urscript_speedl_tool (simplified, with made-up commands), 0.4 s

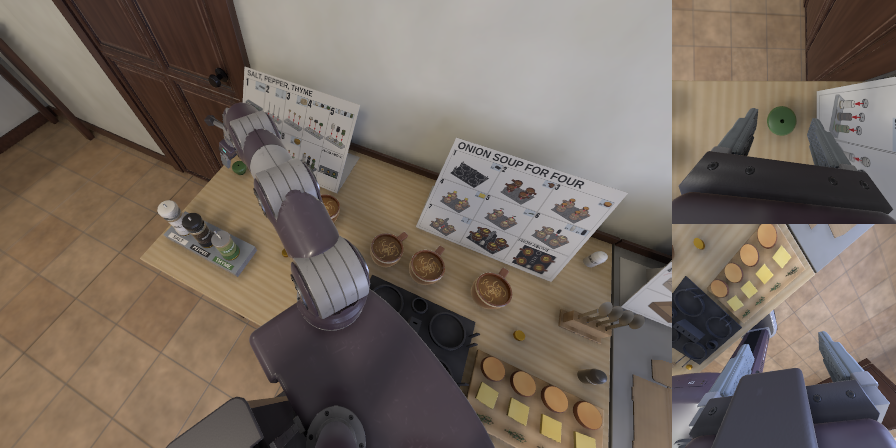R 437 514 -170, 1 100 -1, 57 -1 -82, 94. L -349 747 700, -34 90 26, 60 0 80, 71. Base. Head 55 60. Camera 1688, 0 87 50, 100 0 0

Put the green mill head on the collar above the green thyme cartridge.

right: speedl(in_tool([-0.001, 0.000, 0.000, 0.00, 0.00, 0.00]), a=5)
right: rq_move(0)
left: speedl(in_tool([-0.003, 0.000, 0.002, 0.00, 0.00, 0.00]), a=5)
left: rq_move(64)
set_base([0.000, 0.000, 0.000])
set_head([0.00, 0.00])
